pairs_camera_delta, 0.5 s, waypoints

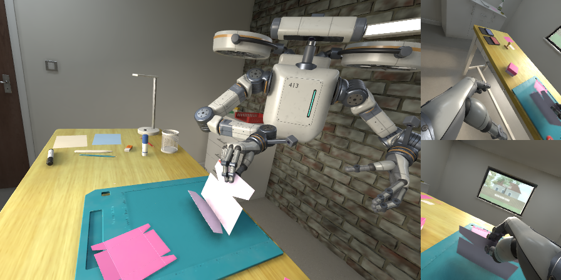R 56 104 546, -39 87 -30, -64 -49 -59, 0, tips 15 41 124, 23 52 125, 6 50 125, -10 43 56, -22 42 51. L 412 121 550, -92 33 20, -5 -60 80, 96, tips 15 12 123, 21 -106 124, 4 -106 125, -13 -107 122, -28 -104 102. Camera 1272, 12 -95 -29

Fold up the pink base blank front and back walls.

R: position x=+5 y=+37 z=+23 rotation rx=+5.9 ry=+4.4 rz=-11.9 thumb thumb_x=+1 thumb_y=+14 thumb_z=-6 index index_x=-1 index_y=-6 index_z=-2 middle middle_x=+0 middle_y=-8 middle_z=-4 ring ring_x=+0 ring_y=-1 ring_z=+0 little little_x=+0 little_y=+0 little_z=+0 | L: position x=+0 y=+0 z=+0
